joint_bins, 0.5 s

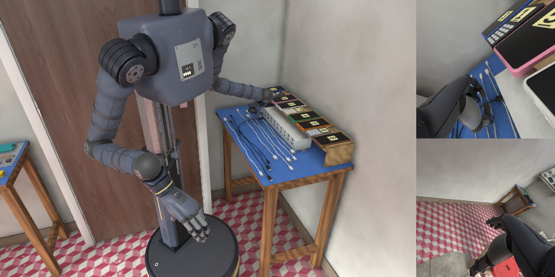R joints -28 13 17 131 29 -71 -14, 340 -300 179, 0 0 -100, 99 17 0, 96, tips 15 -12 123, 21 106 124, 4 106 125, -13 107 122, -28 104 102. L joints -31 17 42 84 -7 -85 111, 30 625 27, -7 5 -100, 83 -55 -8, 10, tips 17 -29 107, 18 -65 107, 7 -43 74, -10 -40 66, -21 -39 60. Torso joints 897. Base. Camera 752 -673 830, -55 64 -54, 78 62 -5

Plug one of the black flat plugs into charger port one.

128 128 128 128 128 128 128 255 128 128 128 128 128 128 128 128 128 128 128 128 128 128 128 135 134 126 111 127 137 127 28 128 128 128 128 128 128 128 128 128 128 128 128 128 128 128 128 128 128 128
